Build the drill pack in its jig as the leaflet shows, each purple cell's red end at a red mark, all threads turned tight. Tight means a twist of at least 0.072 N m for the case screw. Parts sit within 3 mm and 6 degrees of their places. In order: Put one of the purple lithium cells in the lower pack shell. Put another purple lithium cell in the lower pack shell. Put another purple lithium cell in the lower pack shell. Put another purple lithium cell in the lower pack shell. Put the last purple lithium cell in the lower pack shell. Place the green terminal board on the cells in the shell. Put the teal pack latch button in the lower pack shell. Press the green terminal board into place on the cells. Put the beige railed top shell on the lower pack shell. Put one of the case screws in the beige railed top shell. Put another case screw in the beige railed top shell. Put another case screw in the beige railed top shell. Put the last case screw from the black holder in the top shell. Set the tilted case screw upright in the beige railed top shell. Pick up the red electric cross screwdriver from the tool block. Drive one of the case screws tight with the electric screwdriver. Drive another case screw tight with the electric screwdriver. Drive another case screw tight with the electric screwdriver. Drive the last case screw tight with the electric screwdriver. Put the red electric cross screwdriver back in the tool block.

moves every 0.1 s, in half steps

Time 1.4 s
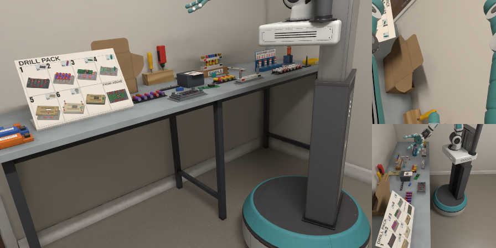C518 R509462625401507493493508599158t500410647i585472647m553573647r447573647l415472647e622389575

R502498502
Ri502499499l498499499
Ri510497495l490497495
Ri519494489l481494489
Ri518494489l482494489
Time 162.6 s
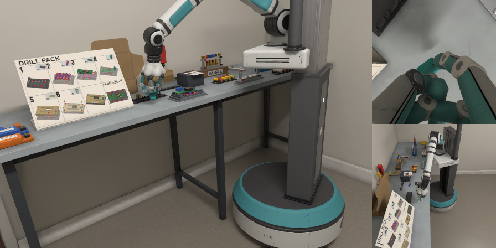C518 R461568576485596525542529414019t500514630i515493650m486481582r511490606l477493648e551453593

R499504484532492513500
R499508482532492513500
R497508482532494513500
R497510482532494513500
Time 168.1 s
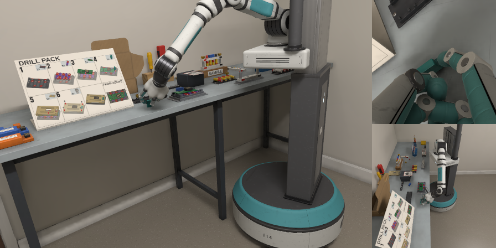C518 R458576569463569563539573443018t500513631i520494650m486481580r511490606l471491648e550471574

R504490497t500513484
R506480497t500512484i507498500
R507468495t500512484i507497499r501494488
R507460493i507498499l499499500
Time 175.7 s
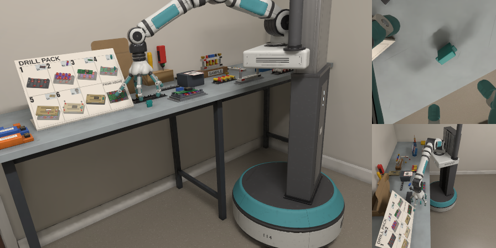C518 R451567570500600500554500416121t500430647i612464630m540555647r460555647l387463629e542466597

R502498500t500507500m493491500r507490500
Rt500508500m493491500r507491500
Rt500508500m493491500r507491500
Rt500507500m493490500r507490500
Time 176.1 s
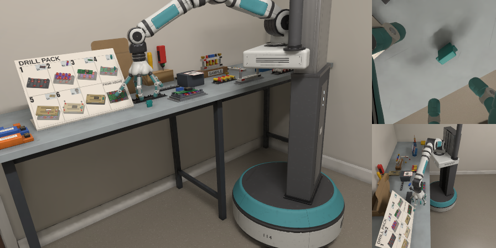C518 R450568570500600500554500416098t500439647i612464630m532544647r468545647l387463629e542466597

Rt500507500m493490500r507490500
Rt500507500m493490500r507490500
Rt500509500m493490500r507490500
R504498501t500510500m493490500r507490500
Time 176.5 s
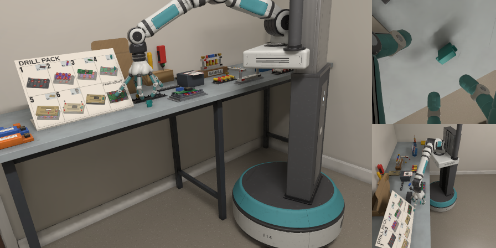C518 R450568570500600500554500416073t500448647i612464630m524533647r476533647l387463629e542466597

Rt500511500m493490500r507490500
R504500501t500511500m493490500r507490500
R506500501t500511500m493490500r507490500
R506500501t500512500m495493500r507491500
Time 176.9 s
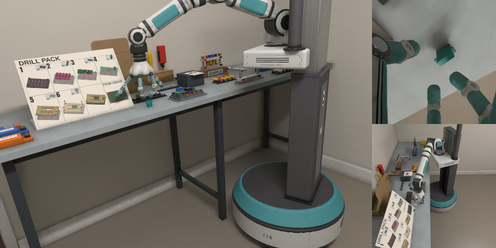C518 R451568571500600500554500416046t500462647i612464630m516522647r484522647l387463629e542466597

Rt500512500m496495500r504495500
R506500501t500512500m497496499r503496499
Rt500511500
R506500501t500504498m496495498r504495498
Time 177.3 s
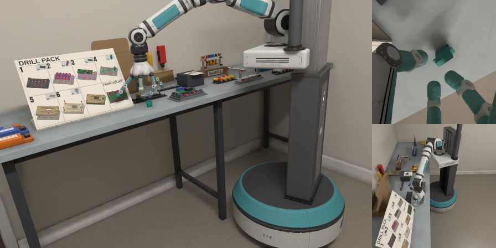C518 R452568571500600500554500416029t500476647i612464630m513517647r487518646l387463629e542465597

R506500501t500512494i496501504m492489494r508489494l503501502
R506500501t500502500i501500499m500500501r500500501l500500499
R506500501t500506498i499500501m498497498r502498498l501500501
Rt500511495i498501502m495494496r505494496l504501503
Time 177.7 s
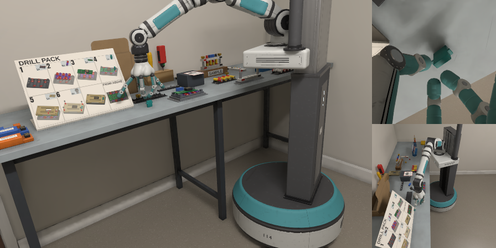C518 R452569571500600500554500416017t500482644i610464632m509513645r491513645l388464630e542465597

R506498501t500498502i502499498m503504502r497504502l499500499
R506500501r496505503
Rl496499497
R506500501
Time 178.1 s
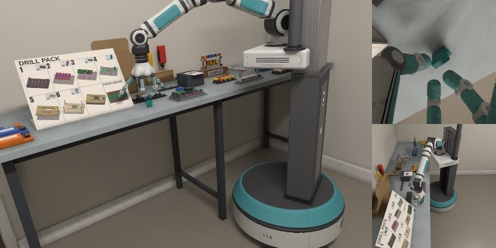C518 R453569571500600500554500416024t500480646i611464630m512516647r488516646l387463629e543464597

R506500501
R506500501
hold
R504500501
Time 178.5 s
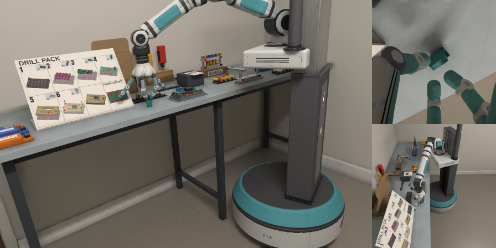C518 R453570571500600500554500416026t500479647i612464630m512517647r488517646l387463629e543464597

R506500501
hold
R506498501
R506500501
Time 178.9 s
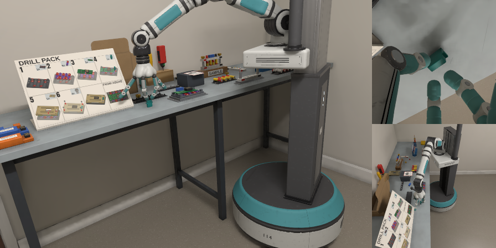C518 R454571571500600500554500416026t500479647i612464630m512517647r488517646l387463629e543464597

R506500501
hold
R504500501
R506500501500496500500
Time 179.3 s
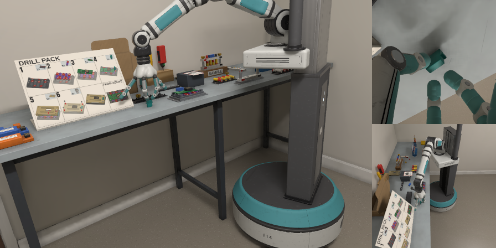C518 R455571571500600500554500416026t500479647i612464630m512517647r488517646l387463629e543463597

R506500501500490500500
R504506501500490500500
R504516501
R502516500
